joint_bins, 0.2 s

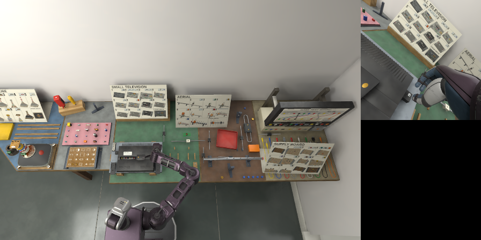R joints 75 43 -90 109 40 -70 75, 536 -111 901, 1 2 -100, 100 0 1, 14, tips 12 26 105, 20 52 105, 5 52 105, -8 34 55, -18 33 49. Torso joints 665. Base. Camera 20 -265 2472, 43 -1 -90, -1 -100 1

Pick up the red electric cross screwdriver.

132 129 131 130 133 124 126 44 128 128 128 128 128 128 128 128 128 128 128 128 128 128 128 128 128 128 128
